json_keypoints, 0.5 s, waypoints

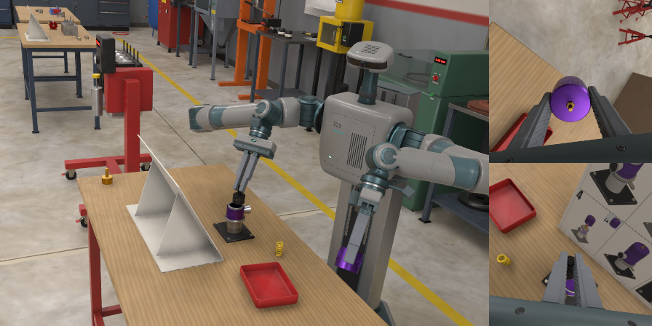R 614 -67 176, 57 17 -81, 28 -96 0, 11. L 713 405 203, 53 14 -84, 73 43 53, 57. Base. Camera 1652 908 850, -68 -63 -38, -70 71 8
{"right": {"points": [546.0, -87.3, 272.8, 609.4, -52.4, 175.8, 618.2, -81.9, 175.9]}, "left": {"points": [649.5, 388.3, 303.3, 740.9, 421.1, 223.0, 684.3, 388.3, 182.2]}, "base": [0.0, 0.0, 0.000]}

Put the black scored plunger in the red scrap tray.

{"right": {"points": [648.0, 92.7, 268.8, 706.6, 134.6, 172.4, 715.9, 116.9, 172.4]}, "left": {"points": [650.0, 389.2, 303.2, 737.9, 419.7, 220.2, 688.6, 391.1, 184.7]}}
